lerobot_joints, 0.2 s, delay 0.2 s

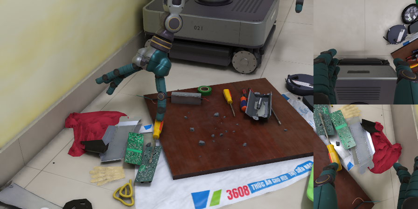R joints 88 111 -7 33 59 -17 37, -78 -846 106, -28 -44 -85, -96 7 28, 202, tips 0 -119 232, 37 164 206, 0 117 234, -37 164 206. L joints -8 96 0 96 67 -22 33, 449 -46 338, 0 0 -100, 0 -100 0, 202, tips 0 120 232, 37 -117 234, 0 -117 234, -37 -117 234. Torso joints 21. Camera 573 -2116 963, -34 78 -52, 92 39 -3
{"right_j1.pos": 88.3, "right_j2.pos": 111.1, "right_j3.pos": -7.3, "right_j4.pos": 33.1, "right_j5.pos": 58.7, "right_j6.pos": -17.5, "right_j7.pos": 37.2, "right_grip.pos": 100, "right_thumb_x.pos": 0.0, "right_thumb_y.pos": -118.9, "right_thumb_z.pos": 232.2, "right_index_x.pos": 36.8, "right_index_y.pos": 164.4, "right_index_z.pos": 206.3, "right_middle_x.pos": 0.0, "right_middle_y.pos": 116.8, "right_middle_z.pos": 234.0, "right_ring_x.pos": -36.8, "right_ring_y.pos": 164.1, "right_ring_z.pos": 206.4, "left_j1.pos": -8.2, "left_j2.pos": 95.5, "left_j3.pos": 0.4, "left_j4.pos": 96.4, "left_j5.pos": 67.2, "left_j6.pos": -22.0, "left_j7.pos": 33.1, "left_grip.pos": 100, "left_thumb_x.pos": 0.0, "left_thumb_y.pos": 119.6, "left_thumb_z.pos": 231.8, "left_index_x.pos": 36.8, "left_index_y.pos": -116.9, "left_index_z.pos": 234.5, "left_middle_x.pos": 0.0, "left_middle_y.pos": -116.9, "left_middle_z.pos": 234.5, "left_ring_x.pos": -36.8, "left_ring_y.pos": -116.9, "left_ring_z.pos": 234.5, "t1.pos": 21.4}

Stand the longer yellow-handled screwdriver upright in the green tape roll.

{"right_j1.pos": 87.6, "right_j2.pos": 108.7, "right_j3.pos": -7.3, "right_j4.pos": 40.2, "right_j5.pos": 52.3, "right_j6.pos": -20.3, "right_j7.pos": 43.6, "right_grip.pos": 100, "right_thumb_x.pos": 0.0, "right_thumb_y.pos": -117.4, "right_thumb_z.pos": 232.4, "right_index_x.pos": 36.9, "right_index_y.pos": 164.4, "right_index_z.pos": 206.3, "right_middle_x.pos": 0.0, "right_middle_y.pos": 116.7, "right_middle_z.pos": 234.1, "right_ring_x.pos": -36.9, "right_ring_y.pos": 163.9, "right_ring_z.pos": 206.4, "left_j1.pos": -8.2, "left_j2.pos": 95.5, "left_j3.pos": 0.4, "left_j4.pos": 96.4, "left_j5.pos": 67.1, "left_j6.pos": -22.0, "left_j7.pos": 33.1, "left_grip.pos": 100, "left_thumb_x.pos": 0.0, "left_thumb_y.pos": 119.6, "left_thumb_z.pos": 231.8, "left_index_x.pos": 36.8, "left_index_y.pos": -116.9, "left_index_z.pos": 234.5, "left_middle_x.pos": 0.0, "left_middle_y.pos": -116.9, "left_middle_z.pos": 234.5, "left_ring_x.pos": -36.8, "left_ring_y.pos": -116.9, "left_ring_z.pos": 234.5, "t1.pos": 21.4}
